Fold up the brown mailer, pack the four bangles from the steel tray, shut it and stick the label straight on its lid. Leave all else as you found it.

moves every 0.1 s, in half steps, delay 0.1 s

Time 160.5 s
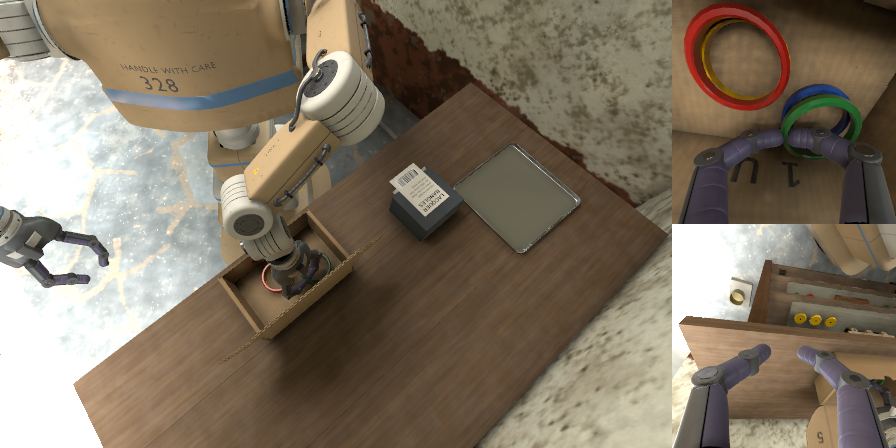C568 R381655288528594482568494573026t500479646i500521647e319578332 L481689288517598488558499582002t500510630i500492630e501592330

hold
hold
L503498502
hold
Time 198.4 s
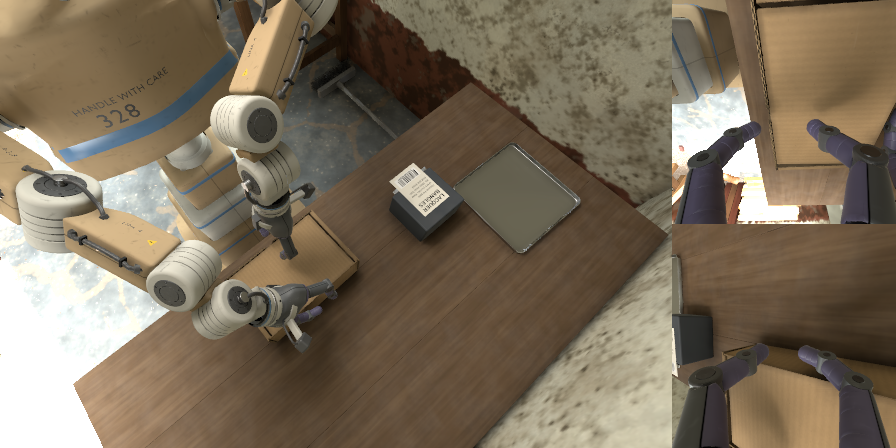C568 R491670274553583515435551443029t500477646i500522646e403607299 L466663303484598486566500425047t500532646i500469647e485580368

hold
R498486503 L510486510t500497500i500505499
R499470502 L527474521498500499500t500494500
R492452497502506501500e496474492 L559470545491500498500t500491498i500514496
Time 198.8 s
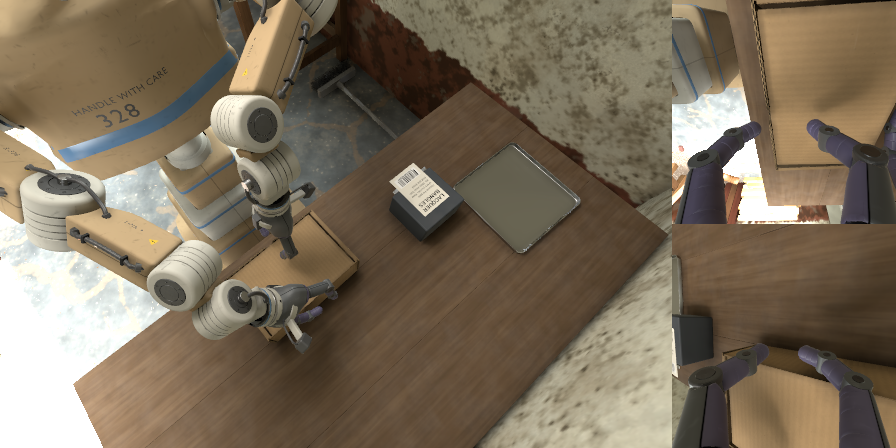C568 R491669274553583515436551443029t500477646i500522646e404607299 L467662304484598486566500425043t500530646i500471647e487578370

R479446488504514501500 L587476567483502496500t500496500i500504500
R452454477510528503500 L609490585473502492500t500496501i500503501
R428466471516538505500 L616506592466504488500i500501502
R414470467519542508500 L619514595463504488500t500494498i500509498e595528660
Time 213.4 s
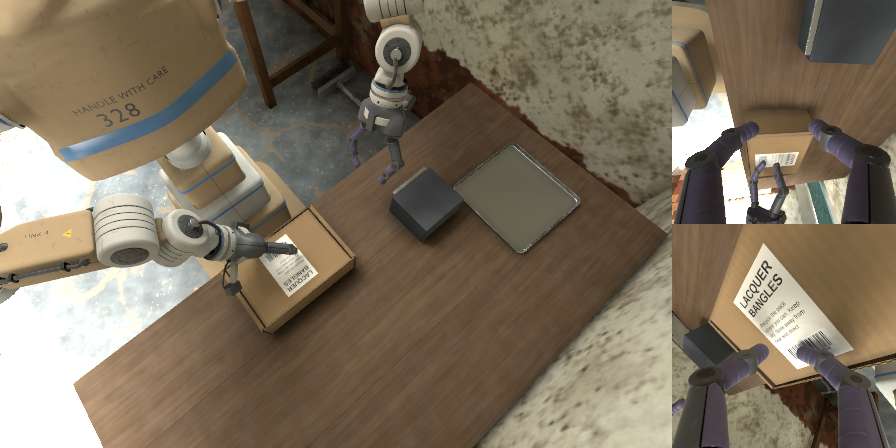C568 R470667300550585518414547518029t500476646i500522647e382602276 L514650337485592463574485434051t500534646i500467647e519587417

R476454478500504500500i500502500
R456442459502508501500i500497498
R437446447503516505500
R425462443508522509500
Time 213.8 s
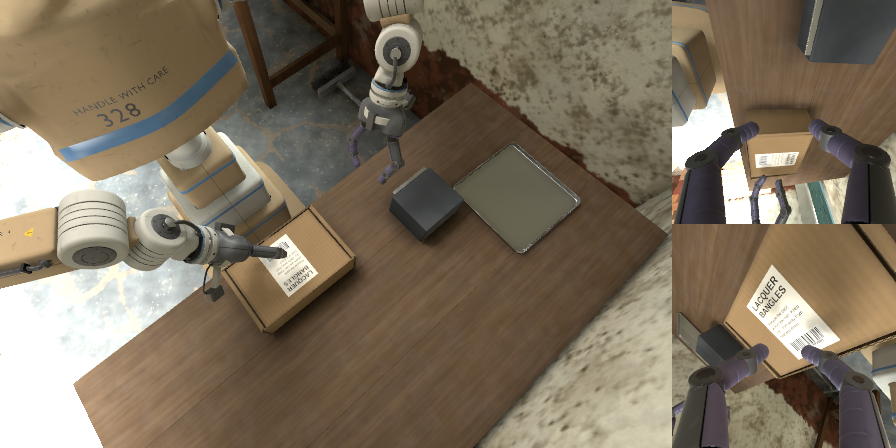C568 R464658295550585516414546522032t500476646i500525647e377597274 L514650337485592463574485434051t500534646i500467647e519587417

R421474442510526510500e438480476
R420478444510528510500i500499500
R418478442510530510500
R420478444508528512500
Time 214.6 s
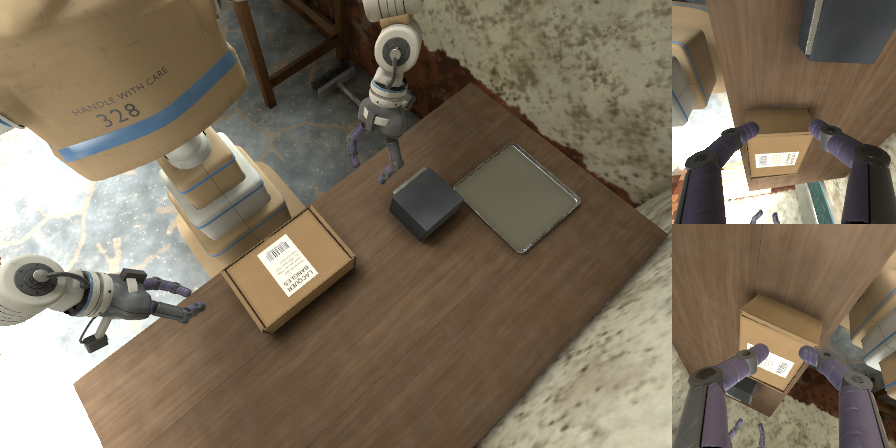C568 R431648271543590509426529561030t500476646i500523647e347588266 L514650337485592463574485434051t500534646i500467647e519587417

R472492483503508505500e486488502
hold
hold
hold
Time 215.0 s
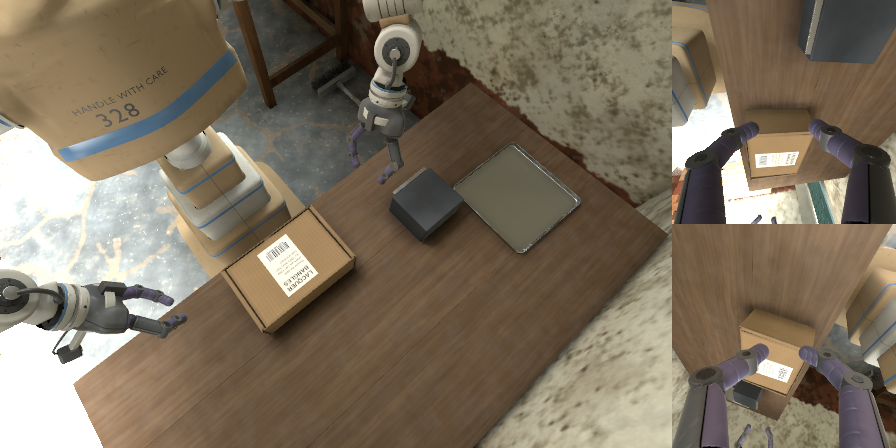C568 R427648268541591509428526564030t500476646i500523647e345587267 L514650337485592463574485434051t500534646i500467647e519587417

hold
hold
R500496503
L496496505
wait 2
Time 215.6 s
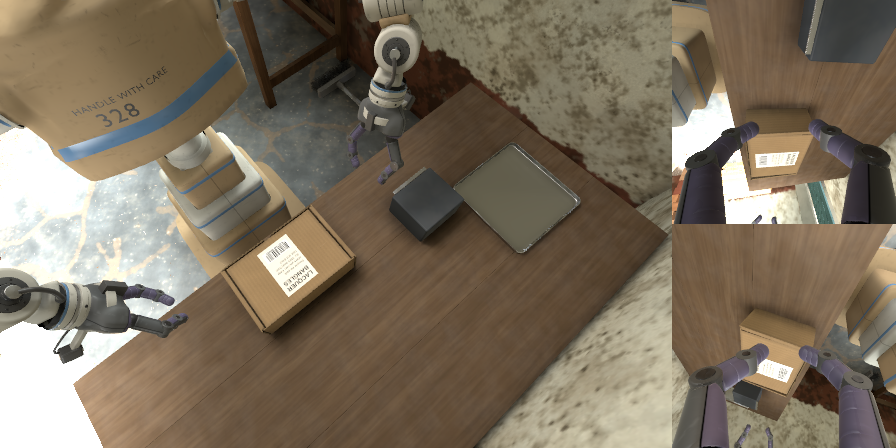C568 R428648268541591509427526564030t500476646i500523647e345586267 L514650337485592463574485434051t500534646i500467647e519587417

L497498500
hold
hold
hold
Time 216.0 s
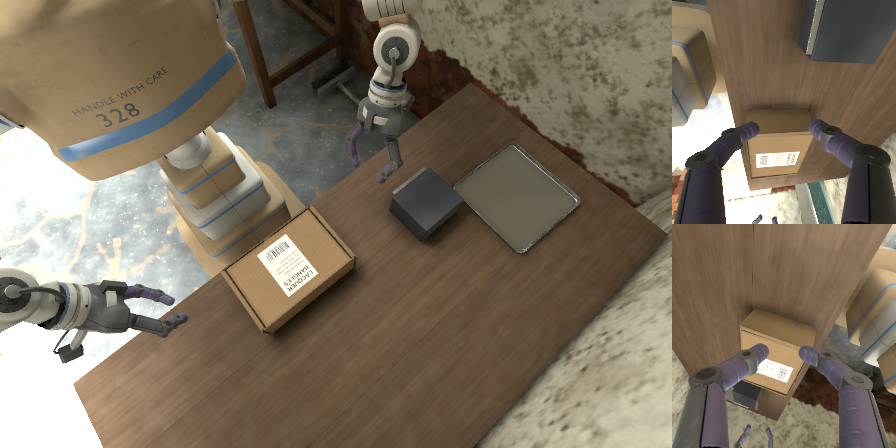C568 R428648268541591509427526564030t500476646i500523647e345586267 L514650337486592463574485434051t500534646i500467647e519587417

hold
hold
hold
hold
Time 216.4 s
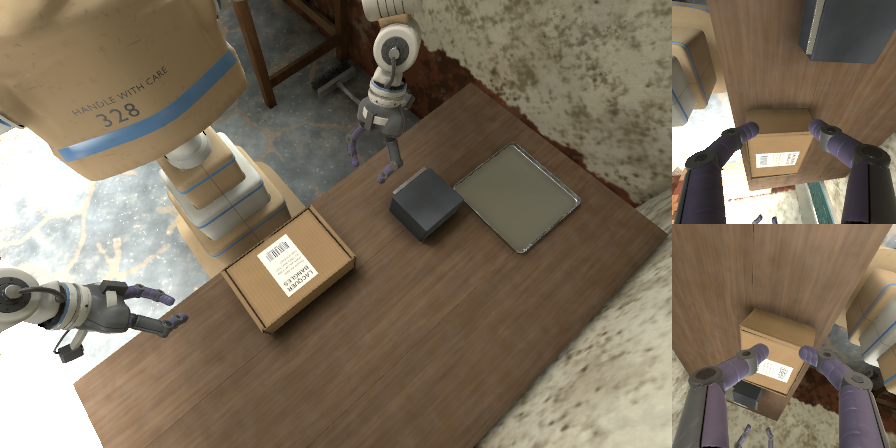C568 R428648268541591509427526564030t500476646i500523647e345586267 L514650337485592463574485434051t500534646i500467647e519587417

done
